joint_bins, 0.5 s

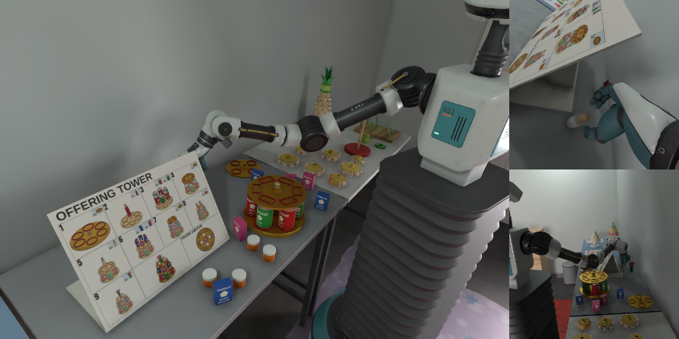R joints 47 30 54 31 -67 -16, 616 -507 115, 0 0 -100, 100 -4 0, 46, tips 15 16 125, 24 77 125, 6 77 125, -10 40 66, -21 39 59. Torso joints 371. Base. Camera 988 364 721, -51 -70 -50, -83 55 6

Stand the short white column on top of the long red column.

133 121 87 130 160 109 122 128 128 128 128 128 128 128 128 128 128 128 128 128 128 128 128 128 128 128
